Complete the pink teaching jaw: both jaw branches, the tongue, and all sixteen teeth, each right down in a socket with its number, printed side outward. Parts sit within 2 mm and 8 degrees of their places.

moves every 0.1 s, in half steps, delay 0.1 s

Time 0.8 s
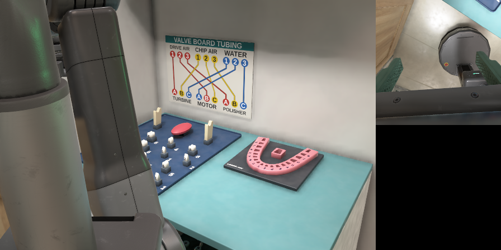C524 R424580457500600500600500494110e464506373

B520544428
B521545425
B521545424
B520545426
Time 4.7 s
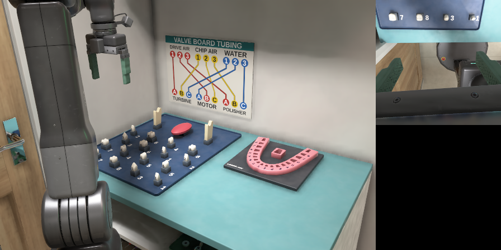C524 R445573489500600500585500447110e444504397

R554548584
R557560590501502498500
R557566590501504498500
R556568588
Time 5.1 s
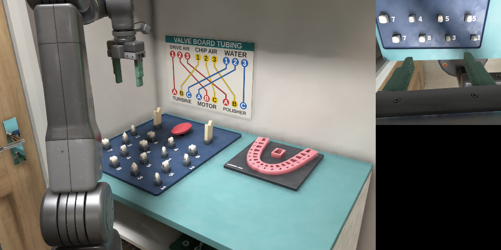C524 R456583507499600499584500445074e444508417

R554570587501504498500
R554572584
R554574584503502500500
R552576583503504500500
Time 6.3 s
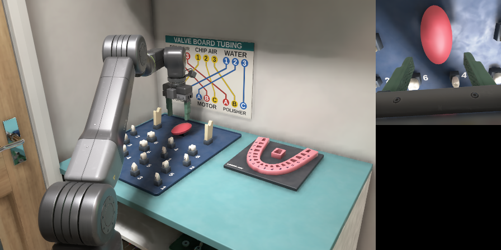C524 R490636562499600499579500439074e460557477

R502514504
hold
hold
hold
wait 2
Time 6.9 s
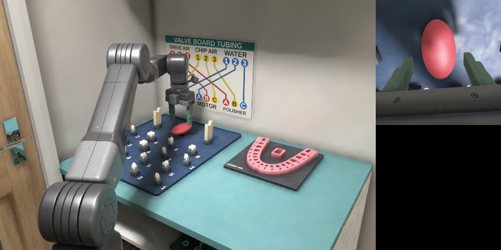C524 R490640563500600500579500439074e460558478

R500498497
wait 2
R501510496
R501524496
R501530496
R500528497
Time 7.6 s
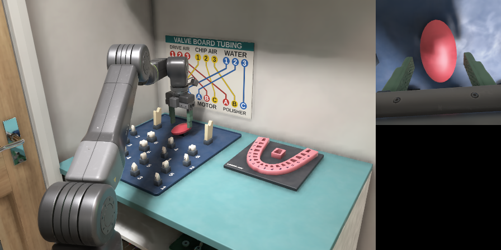C524 R490643563500600500579500439074e460559478

R501520498
R500514497500500500460
R501506496500500500460
R500500497500500500460
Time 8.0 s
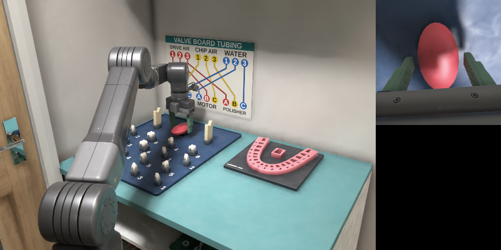C524 R490648563500600500579500439074e460561480

hold
R500498497500500500460
R500498497500500500490
R500496497500500500490
R501490498500500500490
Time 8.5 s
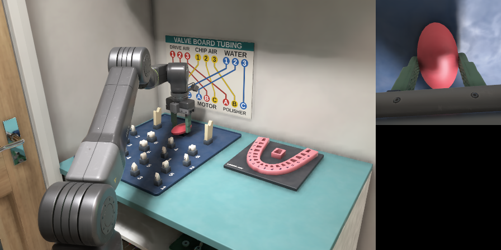C524 R490648563500600499579500439056e460561480

R501482498
R500470497
R501460496
R508444493
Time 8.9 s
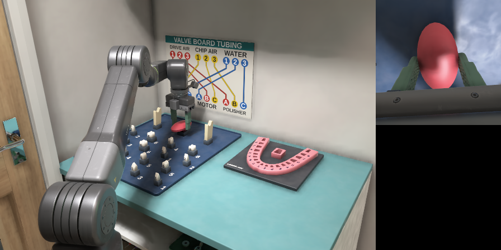C524 R490642563500600500579500439056e460559479

R518430486
R540424471
R564426453
R584440441
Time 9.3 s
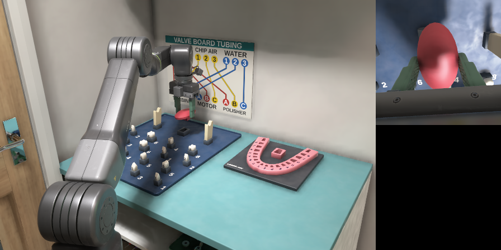C524 R499627557500600500579500439056e464551473

R592458437
R594474434
R595484432
R598490432
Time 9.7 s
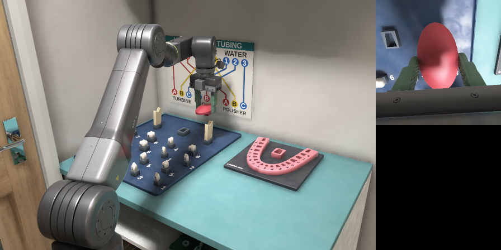C524 R517621545500600500579500439056e472545466

R598498432
R597504431
R595508432
R594514434
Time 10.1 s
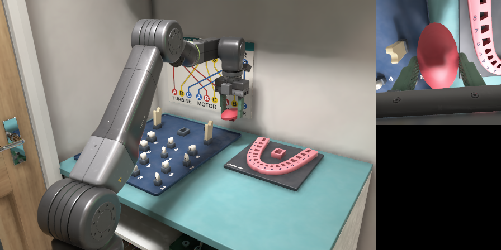C524 R539621530500600500579500439056e482541459

R594520434
R594526434
R592530437
R581534444
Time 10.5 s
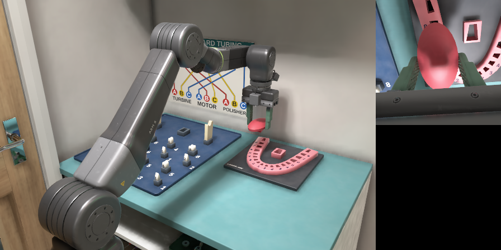C524 R563628514499600500579500439056e497545453

R564536453
R538532471
R517524485
R505512494
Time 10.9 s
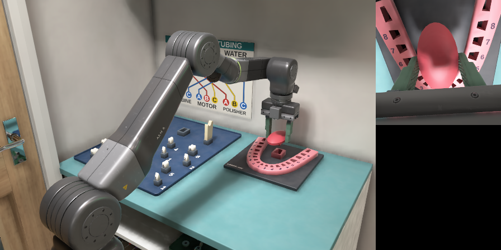C524 R573635507500600500579500439056e503549452

hold
hold
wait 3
R497498500
hold
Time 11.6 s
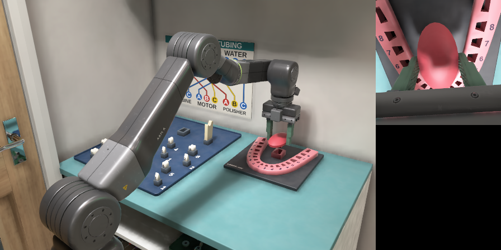C524 R573636507500600500579500439056e504549452

hold
hold
R494502498
R492506497500498500500
R495510496
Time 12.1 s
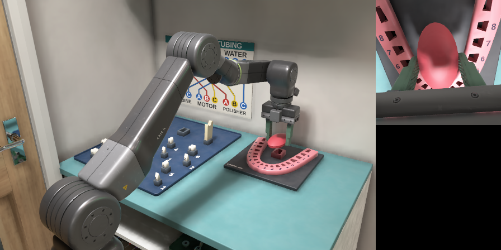C524 R572637507500600499580500440056e503549452

R497514498
R498518499
R498520499
R498520499
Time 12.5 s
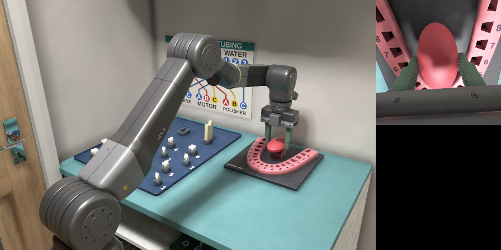C524 R572641507500600499580500440056e504550453

R498518499
R498516499
R498512499
hold
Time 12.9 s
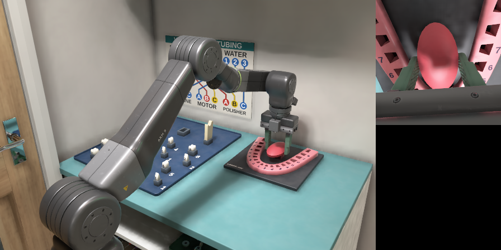C524 R572645506500600499580500440056e504551453

R498500499
hold
hold
R498500499500500500510
R498500499501500498507
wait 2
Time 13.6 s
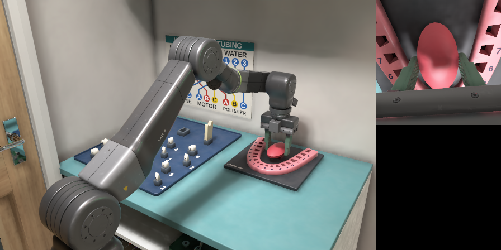C524 R572645506500600500580500440056e504551453

hold
hold
R498492499
R498484499
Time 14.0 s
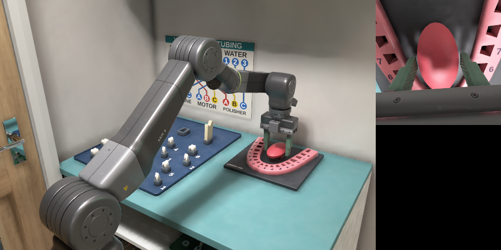C524 R572646506500600500580500440063e504551453

R498472499
R498460499
R488454506
R468450518503500500500
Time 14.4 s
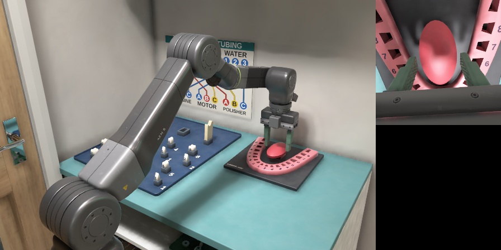C524 R572640506500600500580500440063e503549452

R445452536505500496466
R422458549506500495500
R410466557506500495500
R406472559509500495500
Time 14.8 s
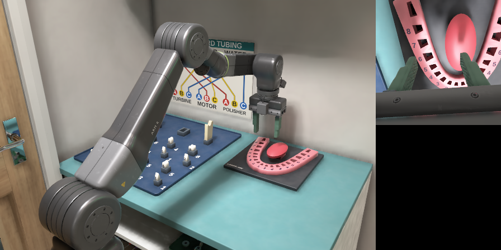C524 R559629515503600504580500440063e491540453

R405478561509500495500
R405482561508500493500
R404488562508502493500
R402494561509502495500
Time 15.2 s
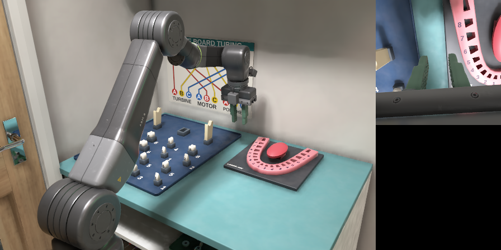C524 R540625528508599509580500440029e481536454

R412502556508500496500
R423510547508500496500
R443518534505500496500
R467518520504500498500
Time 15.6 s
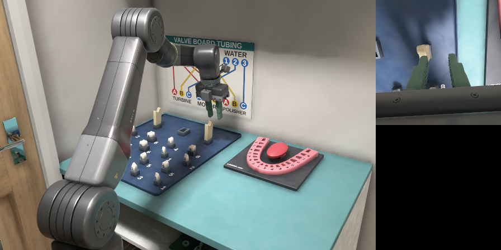C524 R519627542512598516579500439029e469535458

R487514507
hold
R500500497
hold
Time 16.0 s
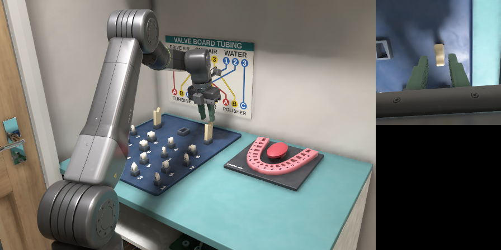C524 R516629544513598517579500439029e468535459

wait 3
R502498497
hold
R502498497
hold
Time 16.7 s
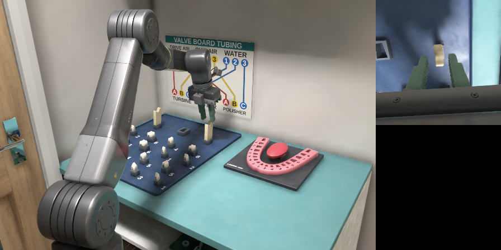C524 R517629544513598517579500439029e469535459

hold
R500512497
R500528497
R501536498
R501534498
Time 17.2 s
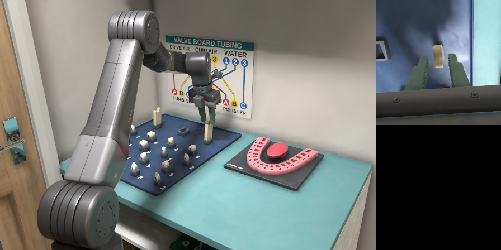C524 R517634543512598517579500439029e469537460

R500526497
R500518497
R500508497
R500502497
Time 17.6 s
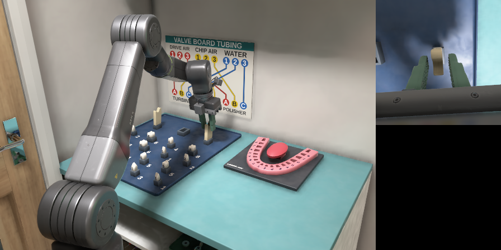C524 R517639544513598517579500439029e470539462

hold
R500498497500500500470
hold
hold
hold
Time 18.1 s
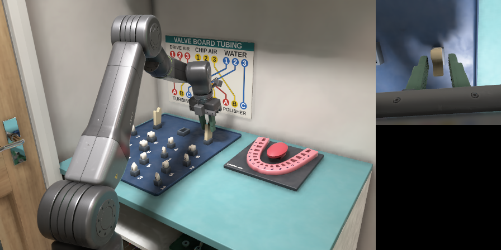C524 R517639543513598516579500439017e470539462

hold
hold
hold
R500490497
R500482497
